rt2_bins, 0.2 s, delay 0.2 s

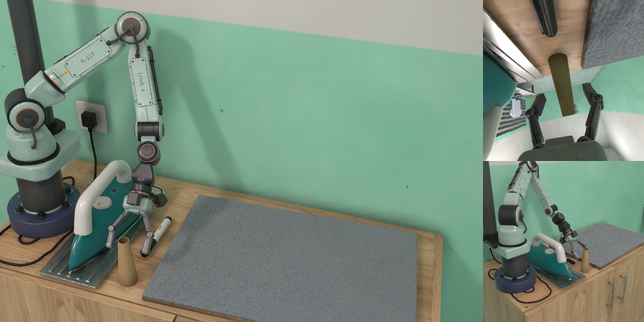R 283 -111 79, 7 -74 -67, 100 10 0, 65. Camera 765 -887 864, -25 80 -54, 95 31 2

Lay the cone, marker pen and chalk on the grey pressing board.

0 128 127 126 128 128 128 75
